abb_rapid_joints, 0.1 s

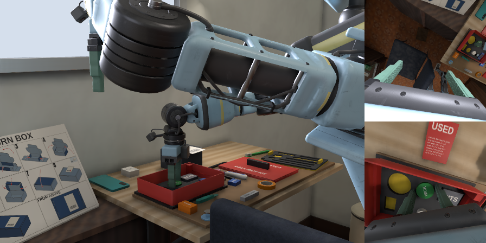R joints 100 12 -84 59 -105 84 31, 611 -90 36, 0 0 -100, 27 -96 0, 49. L joints 132 49 -76 94 -76 115 -131, 490 296 376, 1 0 -100, 0 -100 0, 110. Torso joints 418. Base. Camera 3 867 438, 51 -84 -19, -86 -52 -1
T_ROB_R: MoveAbsJ [99.6,11.9,-83.9,58.7,-104.8,84.2,30.8], vmax, fine, tool0;
T_ROB_R: g_MoveTo 49.3;
T_ROB_L: MoveAbsJ [132.2,49.2,-76.2,94.0,-76.4,115.1,-130.7], vmax, fine, tool0;
T_ROB_L: g_MoveTo 110.0;
Set_torso [417.8];
Set_base [0.0,0.0,0.0];

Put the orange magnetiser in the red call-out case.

T_ROB_R: MoveAbsJ [100.1,12.0,-83.7,59.3,-104.6,84.9,31.2], vmax, fine, tool0;
Set_base [-0.1,-0.1,0.0];
